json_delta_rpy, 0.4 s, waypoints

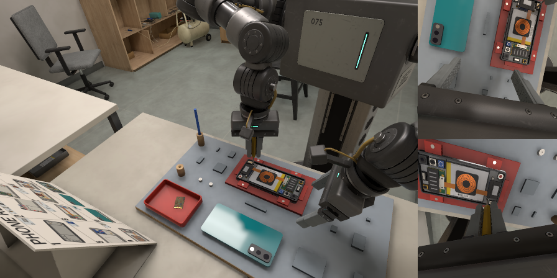R 481 3 87, 0 0 -100, 67 -75 0, 13. L 526 198 101, 11 -45 -88, -96 -26 1, 94. Camera 849 308 552, -45 -61 -65, -74 66 -10

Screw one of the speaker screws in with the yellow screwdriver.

{"right": {"position": {"x": -1.4, "y": 0.5, "z": 4.4}, "rotation": {"roll": 0.0, "pitch": 0.3, "yaw": 26.0}, "grip": 0.00}, "left": {"position": {"x": 0.2, "y": 0.0, "z": 0.0}}}
